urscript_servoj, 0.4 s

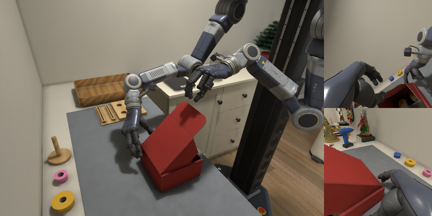R joints -1 43 -8 40 54 -67 -34, 588 -2 64, -31 44 -84, 80 60 3, 96, tips 15 -12 123, 24 106 124, 6 106 125, -10 40 66, -22 39 59. L joints -17 0 -31 123 -52 -71 39, 443 52 254, 57 9 -82, -82 0 -57, 22, tips 15 -28 125, 24 -66 126, 6 -65 125, -10 -40 66, -21 -39 60. Torso joints 681. Base. Camera 812 503 545, -42 -75 -51, -88 48 3
servoj([-0.0253, 0.7516, -0.1339, 0.6933, 0.9389, -1.1676, -0.5870]) # right
rq_move(0) # right
set_thumb([0.015, -0.012, 0.123]) # right
set_index([0.024, 0.106, 0.124]) # right
set_middle([0.006, 0.106, 0.125]) # right
set_ring([-0.010, 0.040, 0.066]) # right
set_little([-0.022, 0.039, 0.059]) # right
servoj([-0.2895, 0.0041, -0.5351, 2.1491, -0.9040, -1.2445, 0.6876]) # left
rq_move(196) # left
set_thumb([0.015, -0.028, 0.125]) # left
set_index([0.024, -0.066, 0.126]) # left
set_middle([0.006, -0.065, 0.125]) # left
set_ring([-0.010, -0.040, 0.066]) # left
set_little([-0.021, -0.039, 0.060]) # left
set_torso([0.681])
set_base([0.000, 0.000, 0.0000])

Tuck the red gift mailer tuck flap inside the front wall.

servoj([-0.0404, 0.7287, -0.1341, 0.7019, 0.9389, -1.1454, -0.5868]) # right
set_index([0.023, 0.106, 0.124]) # right
set_little([-0.021, 0.039, 0.059]) # right
servoj([-0.2595, -0.0794, -0.4992, 2.0630, -0.9611, -1.0630, 0.7846]) # left
rq_move(197) # left
set_thumb([0.015, -0.029, 0.125]) # left
set_middle([0.006, -0.066, 0.125]) # left
set_ring([-0.010, -0.041, 0.066]) # left
set_base([0.000, 0.000, -0.0003])
